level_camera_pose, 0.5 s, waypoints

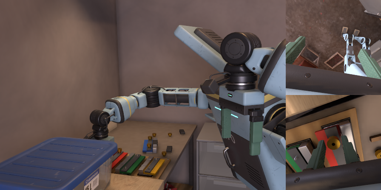R -202 527 1251, 0 100 0, -92 0 40, 33. L 213 224 633, 1 100 -1, -21 1 98, 110. Base. Camera 589, -1 17 98, 100 3 0
R450632563500600500408500540033 L553556408501600499479501598110 B500500500

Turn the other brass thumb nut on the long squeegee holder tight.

R449632563500600500409500542017
